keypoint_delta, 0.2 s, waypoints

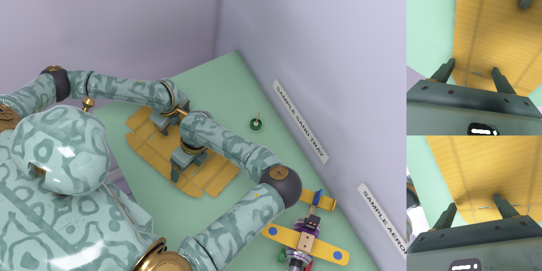R -2 1360 539, -13 98 -13, 65 18 74, 86. L -36 1358 687, 14 98 16, -64 21 -74, 85. Base. Camera 1383, 3 90 43, 100 -3 0

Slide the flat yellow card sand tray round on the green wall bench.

R505507507488489484492505488 L493509492506504508511491511 B500500500
